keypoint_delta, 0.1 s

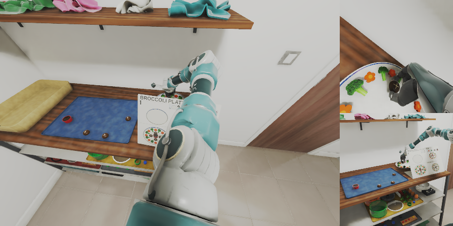R -11 605 712, 1 100 1, 13 -1 99, 20, tips 15 22 124, 15 69 125, 6 45 63, -10 43 57, -22 42 52. Base. Head -76 48. Camera 640, 0 75 67, 100 0 0

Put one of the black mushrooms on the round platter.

R500513501501500514497500485t500504499i500496499m500499503r500500501l501499501 B500500500
